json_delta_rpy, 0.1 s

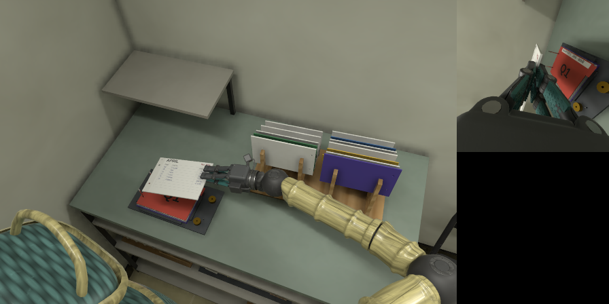R 626 127 199, -10 98 -14, -4 -15 -99, 3. Base. Camera 91 -293 1213, 51 31 -80, 39 -92 -11

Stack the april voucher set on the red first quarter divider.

{"arm": {"position": {"x": -2.4, "y": 13.7, "z": -14.3}, "rotation": {"roll": 1.8, "pitch": -0.6, "yaw": -0.8}, "grip": 0.00}}
